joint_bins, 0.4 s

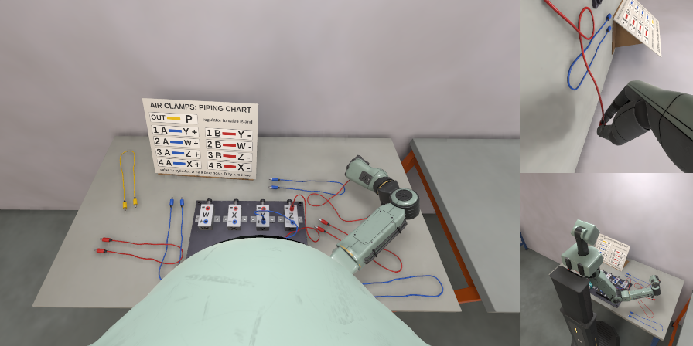R joints 52 20 80 63 -74 -140, 624 -382 85, 78 -37 -50, 45 89 3, 0, tips 21 43 149, 21 70 151, 8 54 76, -13 52 67. Torso joints 702. Base. Head 0 56. Camera 101 0 810, 56 0 -83, 0 -100 0

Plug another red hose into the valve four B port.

128 128 130 128 127 129 0 127 129 128 128 130 128 128 128 128 128 128 128 128 128 128 128 128 128
